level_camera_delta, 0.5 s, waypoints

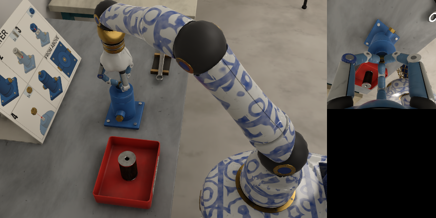R -137 712 706, 1 100 1, 100 -1 -3, 11, tips 0 -13 132, 12 8 133, -11 7 132. Base. Camera 861, 0 76 65, 100 0 0

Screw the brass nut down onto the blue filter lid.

R500500499500510500507t500497500i503502500m497502500 B500500500
